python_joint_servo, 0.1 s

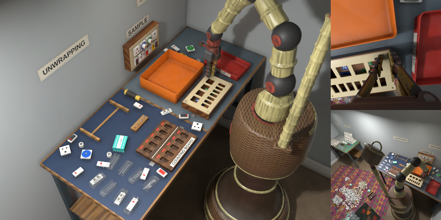R joints 44 10 41 102 1 26 165, 367 -318 64, 0 0 -100, -48 -88 0, 18. Torso joints 257. Base. Camera 248 1228 1474, 16 -64 -75, -97 -24 0
arm.servo_j([0.761, 0.174, 0.723, 1.785, 0.011, 0.456, 2.872])
arm.gripper.move(0.018)
torso.move(0.257)
base.move(0.000, 0.000, 0.000)

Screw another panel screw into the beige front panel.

arm.servo_j([0.759, 0.140, 0.708, 1.803, 0.000, 0.482, 2.871])
